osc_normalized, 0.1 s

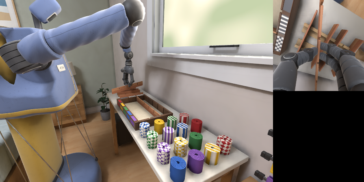R 590 217 121, -5 6 -100, -59 80 8, 0, tips 0 -11 175, 15 10 177, -15 10 177. Base. Camera 530 -930 434, 11 94 -31, 99 -12 -3

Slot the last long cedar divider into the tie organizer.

[0.009, -0.121, -0.003, -0.001, 0.003, 0.118, 0.99, 0.000, 0.000, 0.000, 0.000, 0.000, 0.000, 0.000, 0.000, 0.000, 0.000, 0.000, 0.000]
